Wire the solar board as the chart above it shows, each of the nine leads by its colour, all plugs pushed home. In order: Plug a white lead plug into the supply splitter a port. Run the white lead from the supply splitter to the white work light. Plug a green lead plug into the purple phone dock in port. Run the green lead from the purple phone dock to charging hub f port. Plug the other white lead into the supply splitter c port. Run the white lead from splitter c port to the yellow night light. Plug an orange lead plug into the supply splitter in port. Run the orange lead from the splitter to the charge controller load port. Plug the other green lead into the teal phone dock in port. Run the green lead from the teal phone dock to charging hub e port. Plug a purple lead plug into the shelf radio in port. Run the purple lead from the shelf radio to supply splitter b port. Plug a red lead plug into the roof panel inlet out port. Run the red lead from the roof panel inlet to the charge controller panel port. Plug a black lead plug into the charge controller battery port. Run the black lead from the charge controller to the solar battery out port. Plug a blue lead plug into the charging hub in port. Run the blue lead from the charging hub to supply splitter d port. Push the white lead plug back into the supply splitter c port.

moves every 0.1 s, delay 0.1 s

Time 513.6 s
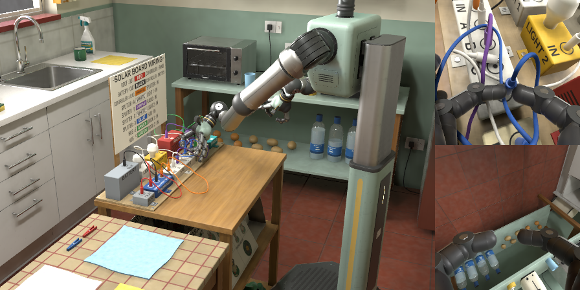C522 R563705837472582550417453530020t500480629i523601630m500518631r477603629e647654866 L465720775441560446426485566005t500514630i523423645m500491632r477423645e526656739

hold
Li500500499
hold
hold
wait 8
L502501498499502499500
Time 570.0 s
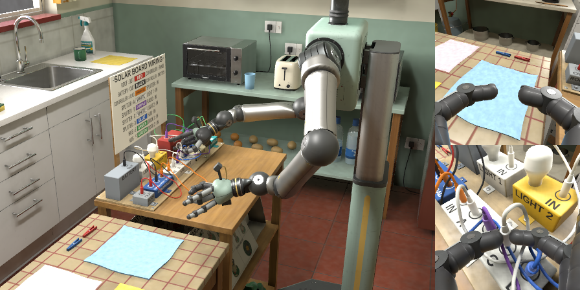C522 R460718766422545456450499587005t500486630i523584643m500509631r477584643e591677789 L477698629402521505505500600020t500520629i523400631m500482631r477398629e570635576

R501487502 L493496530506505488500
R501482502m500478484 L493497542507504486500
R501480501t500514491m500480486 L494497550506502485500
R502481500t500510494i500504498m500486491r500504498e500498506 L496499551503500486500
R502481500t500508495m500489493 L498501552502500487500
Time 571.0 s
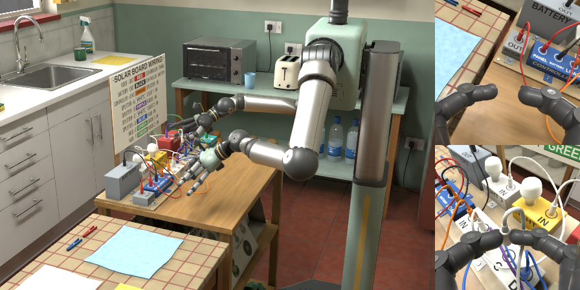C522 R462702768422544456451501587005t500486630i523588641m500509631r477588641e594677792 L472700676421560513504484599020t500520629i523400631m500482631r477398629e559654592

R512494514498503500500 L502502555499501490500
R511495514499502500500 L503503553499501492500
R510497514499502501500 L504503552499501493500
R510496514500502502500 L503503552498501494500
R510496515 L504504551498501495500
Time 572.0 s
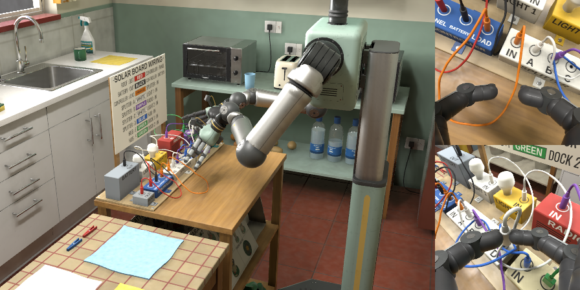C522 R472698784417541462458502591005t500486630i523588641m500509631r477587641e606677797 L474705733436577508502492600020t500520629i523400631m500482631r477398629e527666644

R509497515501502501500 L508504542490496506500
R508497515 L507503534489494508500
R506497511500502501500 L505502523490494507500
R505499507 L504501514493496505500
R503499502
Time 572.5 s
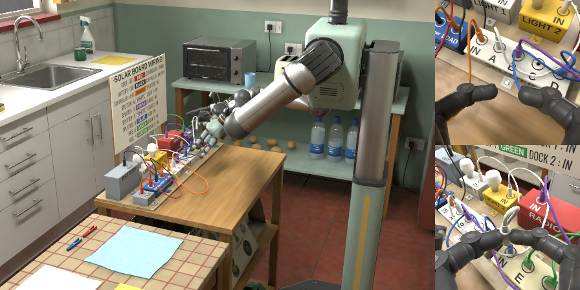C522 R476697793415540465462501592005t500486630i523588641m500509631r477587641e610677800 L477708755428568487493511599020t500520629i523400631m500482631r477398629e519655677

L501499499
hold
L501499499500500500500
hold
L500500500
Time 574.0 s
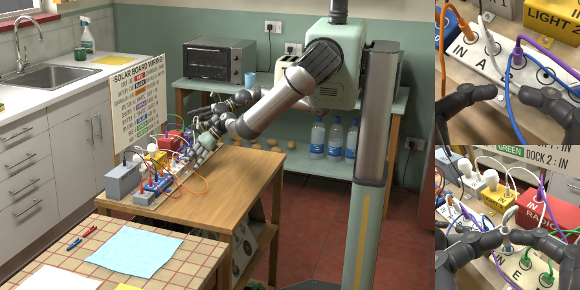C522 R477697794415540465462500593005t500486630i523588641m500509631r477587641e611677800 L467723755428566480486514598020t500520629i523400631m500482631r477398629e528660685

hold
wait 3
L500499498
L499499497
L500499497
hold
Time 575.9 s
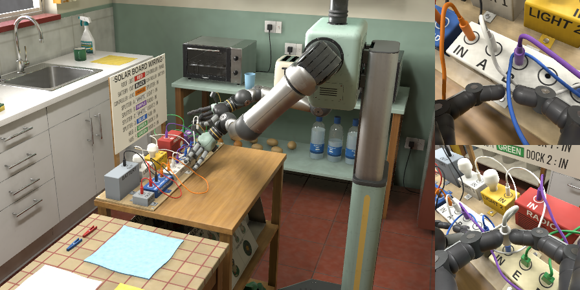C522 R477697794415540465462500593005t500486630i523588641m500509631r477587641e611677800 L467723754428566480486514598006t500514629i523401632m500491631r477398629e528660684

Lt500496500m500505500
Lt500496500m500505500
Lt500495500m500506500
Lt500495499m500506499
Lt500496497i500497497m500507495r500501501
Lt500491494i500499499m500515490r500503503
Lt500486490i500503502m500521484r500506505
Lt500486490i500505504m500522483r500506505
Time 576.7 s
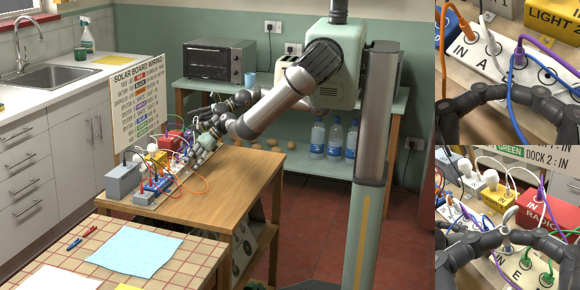C522 R477697794415540465462500593005t500486630i523588641m500509631r477587641e611677800 L467723754428566480486514598000t500511630i523402633m500495632r477398630e528660684

Li500505504m500519485r500506505
Lt500488492i500503502r500506505
L500498499i500502502m500518487r500507505
L499494498i500502501r500507504
L498489498i500502501r500507504
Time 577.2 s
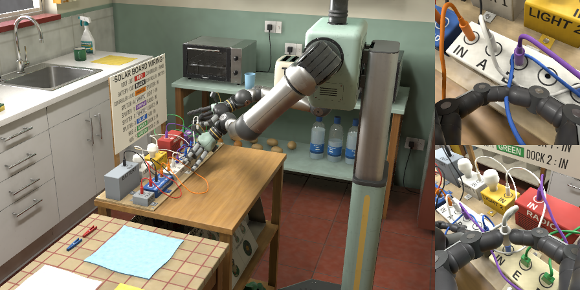C522 R477697794415540465462500593005t500486630i523588641m500509631r477587641e611677800 L467723754428566480486514598000t500509628i523409639m500497630r477407637e528660684

L497483498r500507504
L496478498r500507504
L497476498r500507504
L498474498r500506503
L500474498
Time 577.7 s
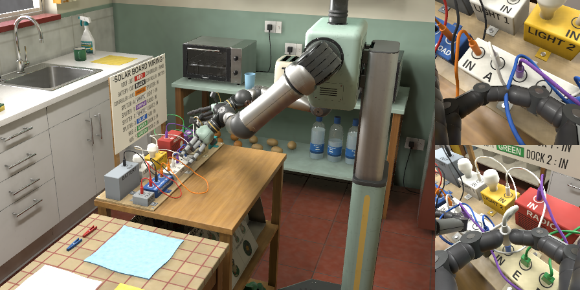C522 R477697794415540465462500593005t500486630i523588641m500509631r477587641e611677800 L465714754428566480486514598000t500509628i523416643m500497630r477418643e523657682

L500476498r500503501
L501485499
hold
hold
hold
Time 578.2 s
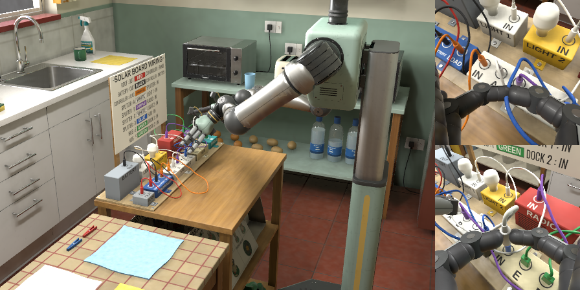C522 R477697794415540465462500593005t500486630i523588641m500509631r477587641e611677800 L465704754428566480486514598000t500509628i523416643m500497630r477422645e519654681

L509500498500501501500
L517501497
L520501496500502500500
L520501497500502500500
L520504498500502500500m500519486
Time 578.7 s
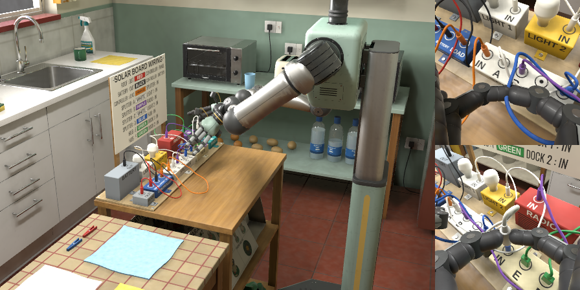C522 R477697794415540465462500593005t500486630i523588641m500509631r477587641e611677800 L472705753427566482489514598000t500509628i523416643m500497630r477422645e518653679

L521508499500502500500
L521509499500502500500
L520509500500503500500
L517514501500504499500
L516518503500504499500
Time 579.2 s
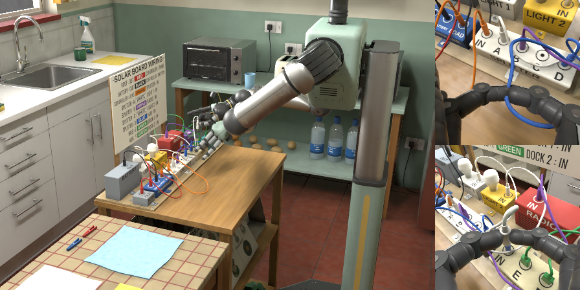C522 R477697794415540465462500593005t500486630i523588641m500509631r477587641e611677800 L482710753426566486493514599000t500509628i523416643m500497630r477422645e518653679

L515519503501504500500
L513520503501504500500
L510520502500504500500
L508518501500503500500
L506517502500503500500
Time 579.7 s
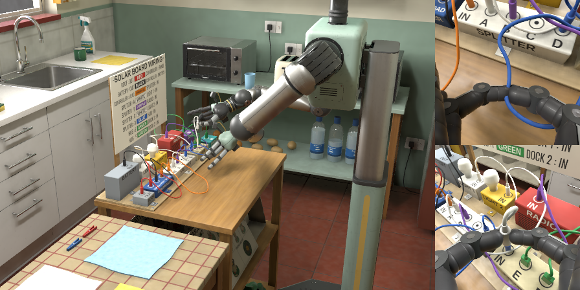C522 R477697794415540465462500593005t500486630i523588641m500509631r477587641e611677800 L489722756426566491500514599000t500509628i523416643m500497630r477422645e524659679

L506517502500503500500
L504509500t500494495i500492495m500511491r500493497
L502502499t500503499i500485490m500497497r500483491
Lt500511501i500487491m500486500r500485491
Lt500511502i500487489m500485501r500487491
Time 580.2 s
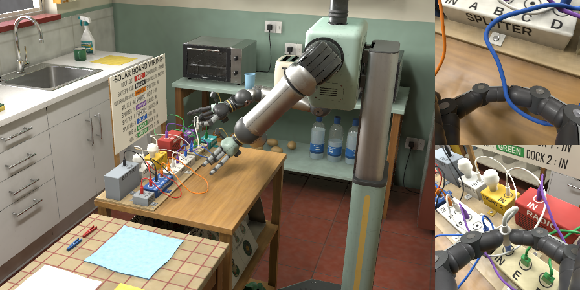C522 R477697794415540465462500593005t500486630i523588641m500509631r477587641e611677800 L491727757425566493503514599000t500510628i523408638m500495629r477412640e528662680

Lt500509501r500490492
Lr500490492
Lt500502500
hold
hold
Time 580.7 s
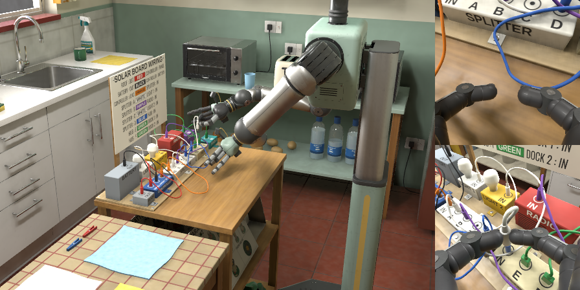C522 R477697794415540465462500593005t500486630i523588641m500509631r477587641e611677800 L491727757425566493503514599020t500520629i523398629m500482630r477398630e528662680

L501497499
L504488499
L507478499
L508469495
L505464489
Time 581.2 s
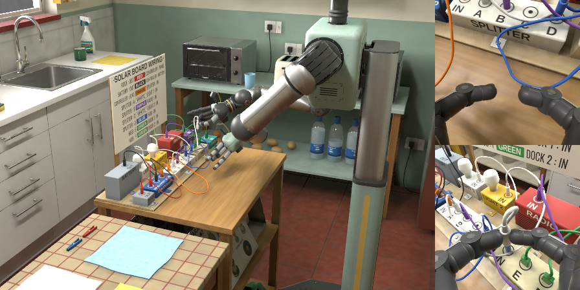C522 R477697794415540465462500593005t500486630i523588641m500509631r477587641e611677800 L492721757425566493503514599021t500520629i523398629m500482630r477398629e524659680

L498464478
L491471469
L492483477
L498494491
hold
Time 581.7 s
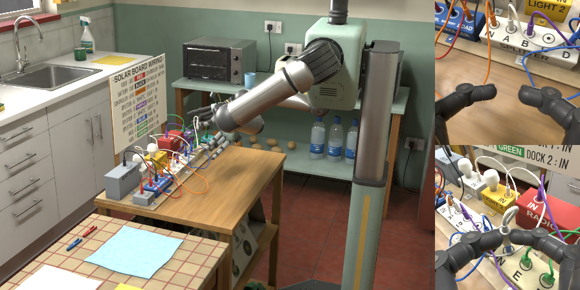C522 R477697794415540465462500593005t500486630i523588641m500509631r477587641e611677800 L491707746426566494504514599021t500520629i523398629m500482630r477397629e511648672

hold
hold
hold
L500499498
hold
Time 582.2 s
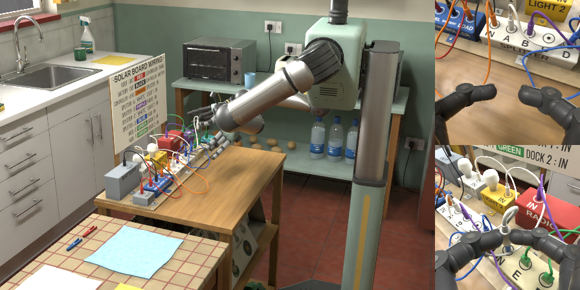C522 R477697794415540465462500593005t500486630i523588641m500509631r477587641e611677800 L491707746425566493503514599021t500520629i523398629m500482630r477397629e511648672

L499498498501502499500
L497496495503506496500
L494495491504509494500
L492494487506511494500
L490493485507511495500
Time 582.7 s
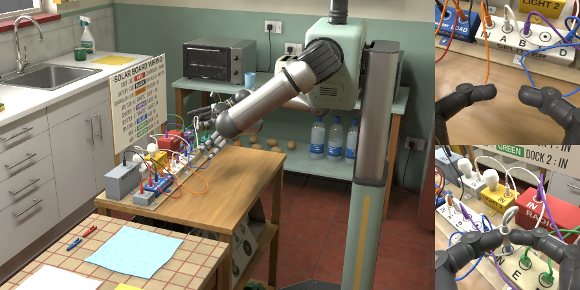C522 R477697794415540465462501593005t500486630i523588641m500509631r477587641e611677800 L489705745430571503514509599021t500520629i523398629m500482630r477397629e512651663

L490493484507510497500
L490494485507509500500
L491495485507508502500
R499499495501500500500 L490495483507506504500
R496499487502500500500 L489495481508506506500
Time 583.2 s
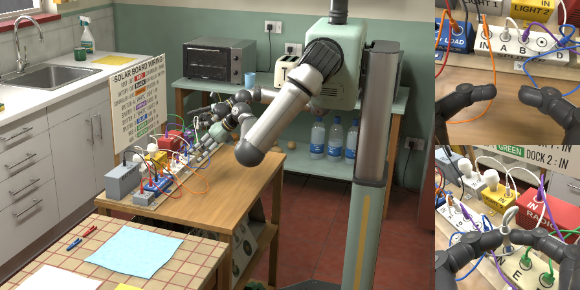C522 R477697794415540465462500593005t500486630i523588641m500509631r477587641e611677800 L483702737434571525531496595021t500520629i523398629m500482630r477397629e527665639

R492501480503499500500 L488495478508505508500
R490502474502497500500 L488496475508504510500
R488503472501496500500 L488496475508503512500
R487504473501495500500 L490497476507502514500
R487505474501495500500 L492497477506500515500
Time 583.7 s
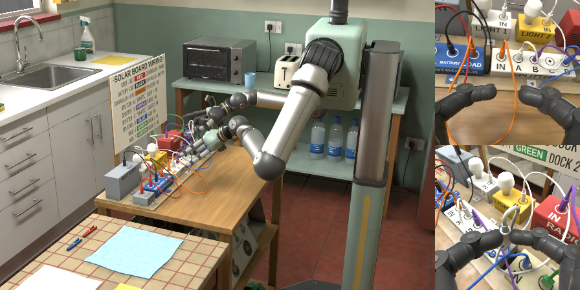C522 R471698781417541463458497591005t500486630i523588641m500509631r477587641e606678796 L476699725426554539540490591021t500520629i523398629m500482630r477397629e541667620

R487507475500495499500 L495498477504499516500
R486508477499496499500 L497498479503497516500
R483510479499497498500 L500500481501495516500e511507502
R484511483500498498500 L502501485500494514500e510509508
R487509489500499498500m500488493 L502500489500494511500
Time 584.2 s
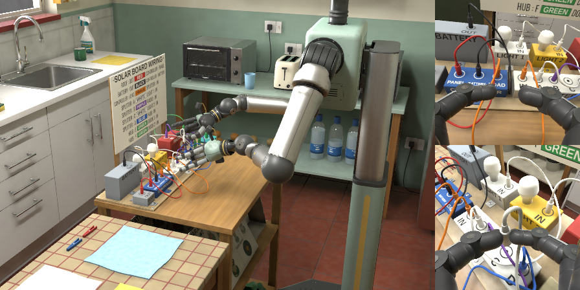C522 R462704768421543456451499587005t500486630i523588641m500509631r477588641e596678792 L473698713412528537538496592021t500520629i523398629m500482630r477397629e547667613

R493505494m500489493 L502499493500496507500
R498502497
hold
L501500500500500501500
hold
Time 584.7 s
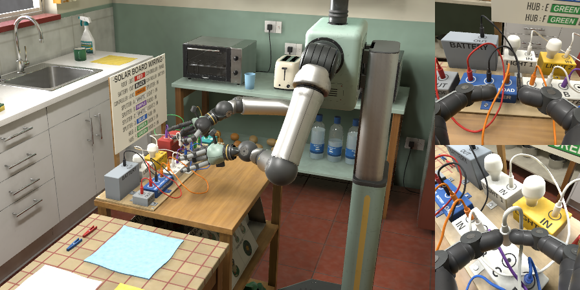C522 R460706766422544456451499587005t500486630i523588641m500509631r477588641e592677790 L473698711408521533534500594021t500520629i523398629m500482630r477397629e550669615

hold
R499506501500497500500t500509495m500487493
R498512502500495500500m500487492
R499515502499496500500
R502518501t500510494m500486491
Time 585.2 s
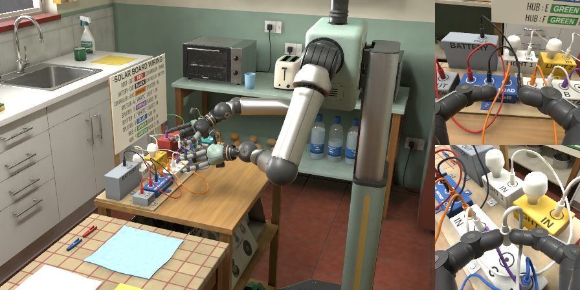C522 R459709767423544453447499585005t500486630i523588641m500509632r477589640e589676792 L473698711408520533534500594021t500520629i523398629m500482630r477397629e550669615

R504523501t500511493m500484489r500499500
R505527502t500513492m500481488
R506529503t500514491m500479486r500497502 L498500502
R506530504t500515490m500477484r500493504
R505528506t500517488m500475481r500493504
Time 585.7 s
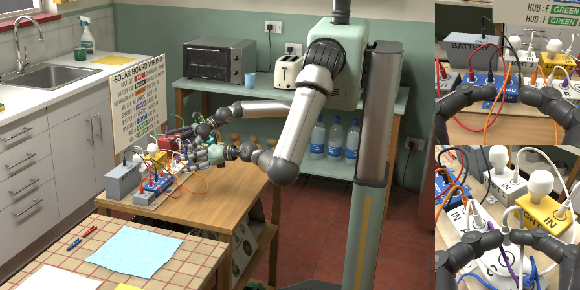C522 R459712765422542454446489583005t500487630i523588641m500509632r477595635e590676791 L474698710408520533534500594021t500520629i523398629m500482630r477397629e550669615

R505526507r500493505
Rr500493504
hold
R504522507489503490500
R504509507488505490500
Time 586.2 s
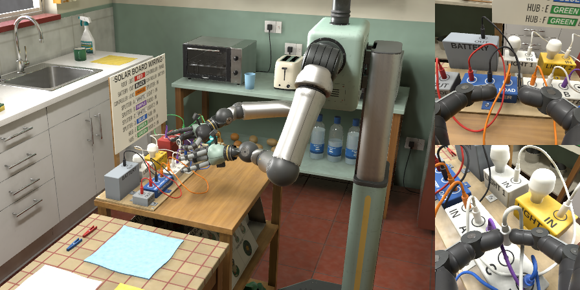C522 R460712765421542455445486583005t500487630i523588641m500509632r477595635e591676791 L474698710408520533534500594021t500520629i523398629m500482630r477397629e550669616

R504496506488506490500
R505488504r500493504
R509483501r500493504
R517483496
R523487493t500514491i500499500m500479486r500495503
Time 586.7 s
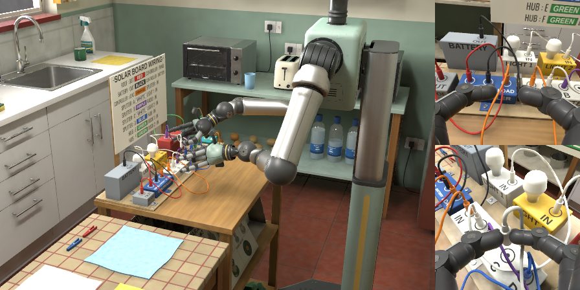C522 R461706766422545455449497586005t500487630i523588641m500509632r477587640e592677791 L473698711408520533534500594021t500520629i523398629m500482630r477397629e550669615

R517495494t500512493m500483489r500495503
R506498498t500509494i500498501m500486491r500495503
Ri500496502r500495503
Ri500495503r500495502
Ri500496502
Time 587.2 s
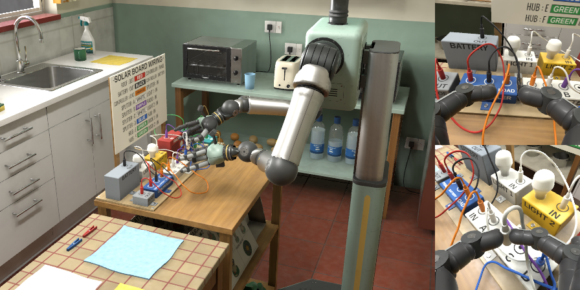C522 R467705764423545455449500586005t500487631i523585642m500509632r477580644e598679790 L473698711408520533534500594021t500520629i523398629m500482630r477397629e550669615

Ri500497501r500498501
R502499499
Ri500498501
R501499499i500497501
hold
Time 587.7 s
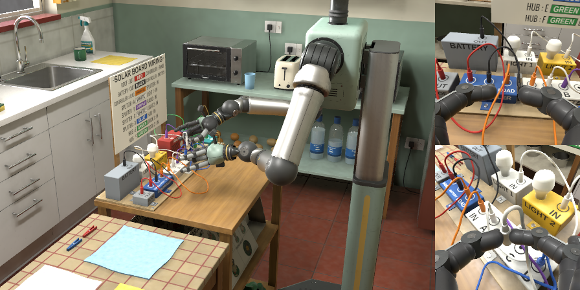C522 R467705764423544455449500586005t500487631i523580644m500509632r477577645e598679790 L473698711408520533534500594021t500520629i523398629m500482630r477397629e550669615

hold
hold
R492500502500501501500
R484501505
R484504505500501501500
R489509504
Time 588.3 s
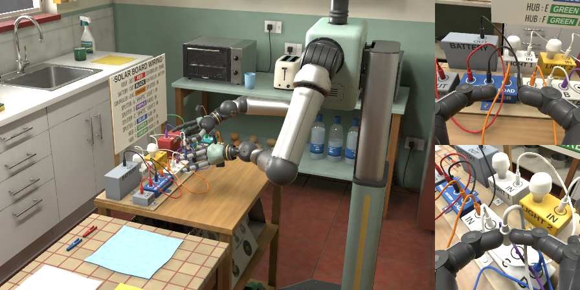C522 R463705765422544455450500587005t500487631i523578645m500509632r477577645e595678790 L473698711408520533534500594021t500520629i523398629m500482630r477397629e550669615

R496512502
R501514500
R503516500
R502517500
R502514500
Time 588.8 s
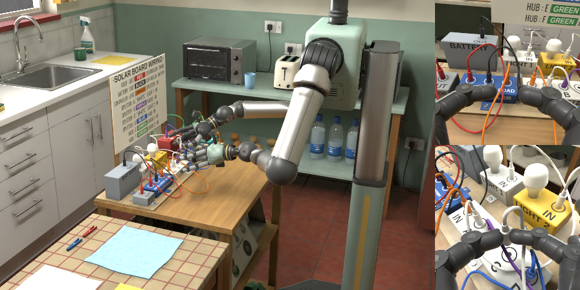C522 R460712766422543456450499587005t500487631i523578645m500509632r477577645e592677789 L473698711408520533534500594021t500520629i523398629m500482630r477397629e550669615

R502511500
R502510500
R502508501t500511493m500484490
Rt500512492m500482488
R502504501t500514491m500480486
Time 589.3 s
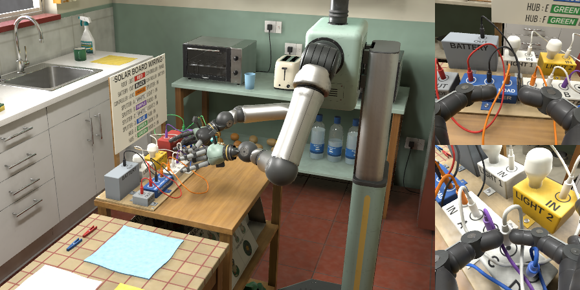C522 R461717766421543456450498587005t500487631i523578645m500509632r477577645e592677789 L473698710408520533534500594021t500520629i523398629m500482630r477397629e550669615

Rt500515490m500478484
Rt500516488m500476482
Rt500517488m500475481
hold
R503506502498499501500
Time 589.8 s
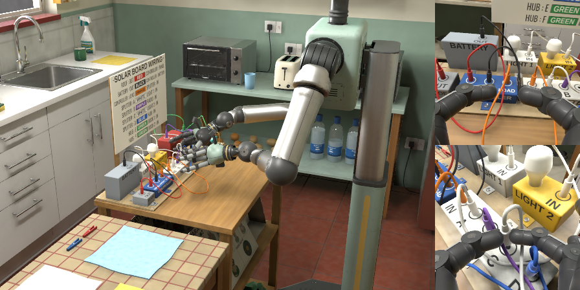C522 R461718766422544456451498587005t500487631i523578645m500509632r477577645e592677788 L473698711408520533534500594021t500520629i523398629m500482630r477397629e550669615

R503509502497499502500
R502508502
R501507501
R501506501
R502506502
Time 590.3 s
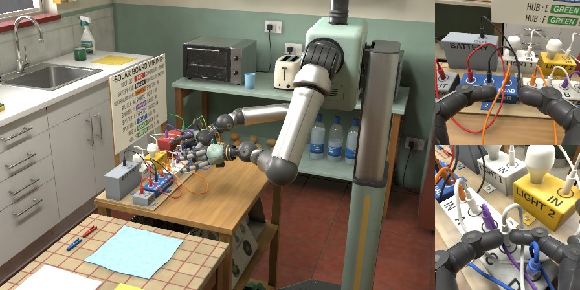C522 R460720766421542455450498586005t500487631i523578645m500509632r477577645e591677789 L473698710408520533534500594021t500520629i523398629m500482630r477397629e550669615

R502506502
hold
R502505502499500500500
hold
hold
R502504502496501499500
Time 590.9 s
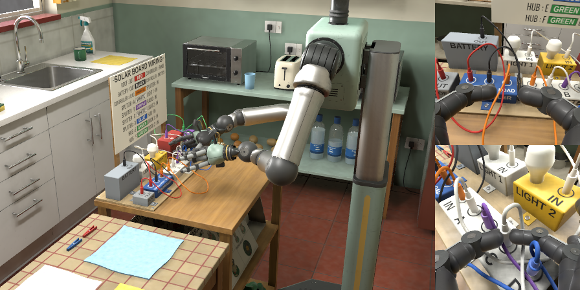C522 R460721766421541455450499586005t500487631i523578645m500509632r477577645e591677788 L473698710408520533534500594021t500520629i523398629m500482630r477397629e550669615

R502504503493501498500
R503505502494501498500
R503506502
R503507501
R503508501
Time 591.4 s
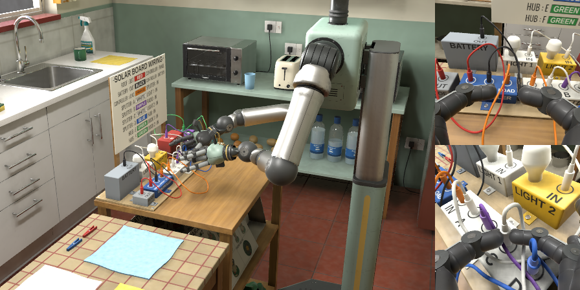C522 R460721767421539453451505587005t500487631i523578645m500509632r477577645e591677788 L473698711408520533534500594021t500520629i523398629m500482630r477397629e550669615

hold
R503508501
hold
hold
R503509502t500519486m500473478
R504510502m500472478
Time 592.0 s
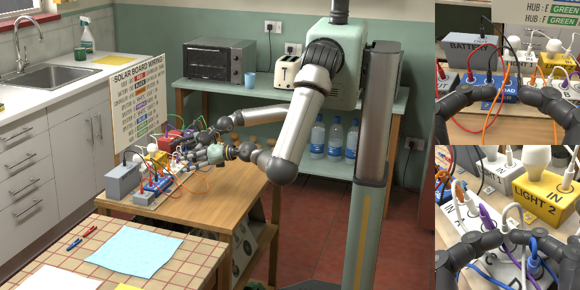C522 R460721767421539453451505587005t500487631i523578645m500509632r477577645e590677788 L473698710408520533534500594021t500520629i523398629m500482630r477397629e550669615

R504511501
R504512502
R504512502
hold
hold
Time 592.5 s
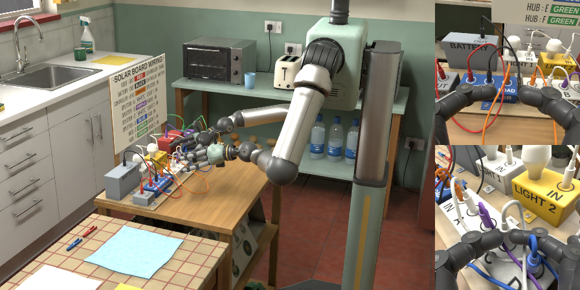C522 R461722767421539453451505587005t500487631i523578645m500509632r477577645e590677788 L473698710408520533534500594021t500520629i523398629m500482630r477397629e550669615

hold
hold
R503505501t500518487m500475481
R502502501t500516488m500476482r500501500
Rt500512491i500506497m500482487r500507497
Rt500504496i500514492m500495495r500514492
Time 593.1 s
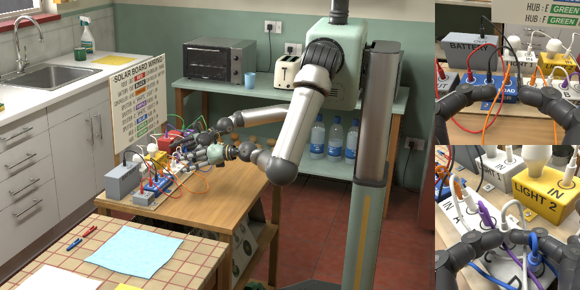C522 R461723767421540453451505587005t500487631i523578645m500509632r477577645e590677788 L473698711408520533534500594021t500520629i523398629m500482630r477397629e550669615

Rt500497498i500521487m500505498r500518490
Rt500496499i500513492m500506499r500518488
Rt500496499i500514491m500507500r500518486
Rt500496500i500515489r500513488
Ri500517488m500504500r500510491
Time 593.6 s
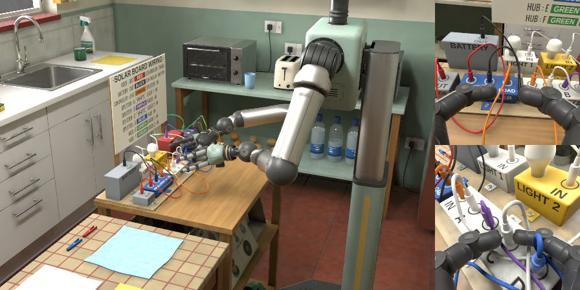C522 R461723766422540453450505587012t500484629i523586641m500514630r477600632e590677788 L473698710408520533534500594021t500520629i523398629m500482630r477397629e550669615

R502500505i500518487
R501496505498501501500i500520484
R500492506498502502500i500522481
R499490506i500523479m500499500r500501499
R497492504499502502500t500499501i500524477r500501500
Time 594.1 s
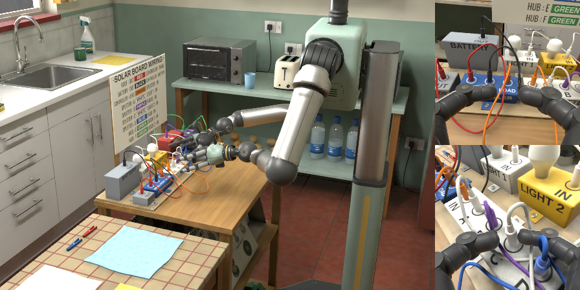C522 R461722765422539451449506586017t500483628i523591639m500518630r477606625e590677788 L473698710408520533534500594021t500520629i523398629m500482630r477397629e550669615

Ri500524476m500498500r500500501
Ri500525475m500498500r500497503
Rt500500501i500525474m500497500r500496504
Ri500525472r500497503
Ri500526471m500496500
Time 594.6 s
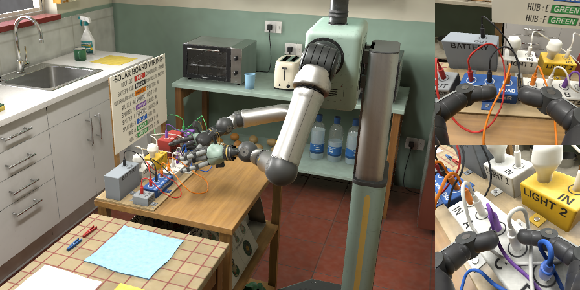C522 R461721763422538450449507586017t500482629i523594636m500517631r477605627e590677787 L473698710408520533534500594021t500520629i523398629m500482630r477397629e550669615

R496495506t500501500m500496499
R495495505501503502500i500518482m500498499r500499501
R496496505t500504500i500510491m500499499
Rt500504500i500507494
Rt500504500i500507494
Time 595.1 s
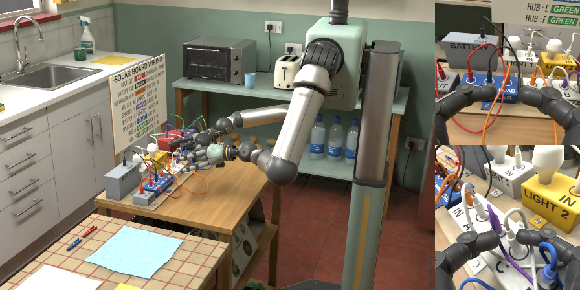C522 R460721763421538451449507586015t500484629i523596635m500516631r477603629e589677787 L473698710408520533534500594021t500520629i523398629m500482630r477397629e550669615

Rt500504500
hold
R499497504t500503500
Rt500503500
Rt500503500
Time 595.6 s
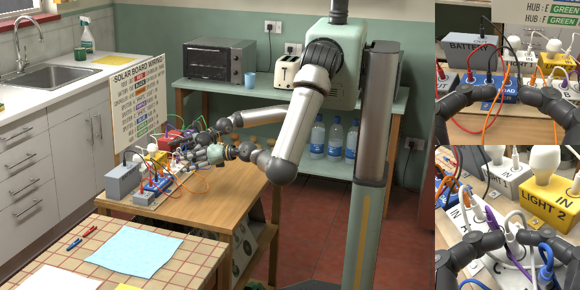C522 R459721763421537452450506587009t500489629i523594637m500516631r477603629e590677787 L473698711408520533534500594021t500520629i523398629m500482630r477397629e550669615

Rt500503500
Rt500500499i500509493m500497499
Rt500503497i500505495m500490496r500497503
Rt500507494i500502498m500485492r500494505
Ri500496502m500485492r500494505
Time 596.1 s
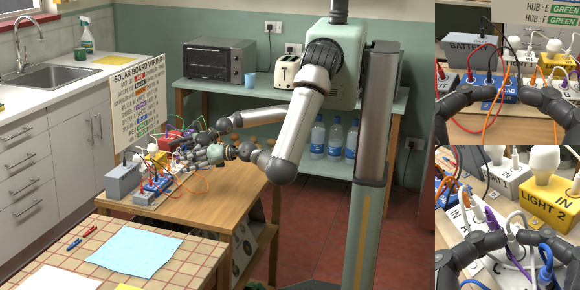C522 R459721763421537452450506587008t500490629i523593637m500516631r477603629e590677787 L473698711408520533534500594021t500520629i523398629m500482630r477397629e550669615

Rt500508495i500493504r500494505
R501500504i500493504m500487493r500494505
R502501504t500505498i500493504m500491496r500494505
R503504503i500494503m500493496r500493505
R503507503t500506497i500494503m500491495
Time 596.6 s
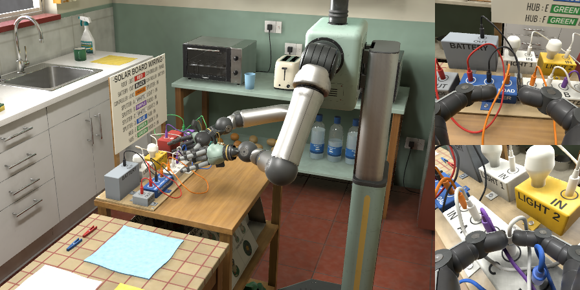C522 R459720765420537452451506587003t500491628i523585641m500512630r477593637e589677787 L473698711408520533534500594021t500520629i523398629m500482630r477397629e550669615

Rt500507496i500495503m500489494
Rt500508495i500496502m500488493r500498501
Rt500509495m500487492
Rr500498501
Rr500497502
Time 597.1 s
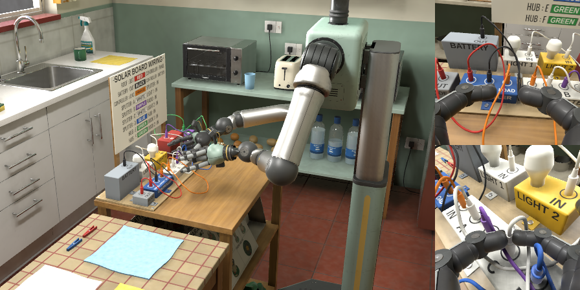C522 R459720765420536452451506587003t500491628i523578645m500512630r477588641e589677787 L473698710408520533534500594021t500520629i523398629m500482630r477397629e550669615

Rr500496502
hold
R503504501
R502502501r500499501
Rt500505497i500507497m500491495r500504498
Rt500497499i500517491m500498498r500512492
